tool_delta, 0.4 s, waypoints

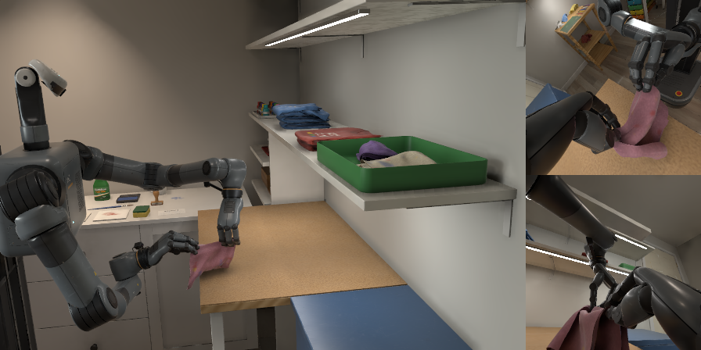R -235 529 1396, 93 27 27, 35 -86 -36, 0, tips 14 39 123, 24 50 125, 6 52 127, -13 48 121. L -127 525 1416, 6 95 32, 14 -32 94, 0, tips 19 -44 121, 25 -58 123, 6 -52 125, -13 -50 121. Base. Camera 1463, -1 22 98, 100 4 0

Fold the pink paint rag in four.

R540519499500501480500t507531485i498480490m500487493r500500500 L504539478508498507500t502477488i499513495m500511494r500500500
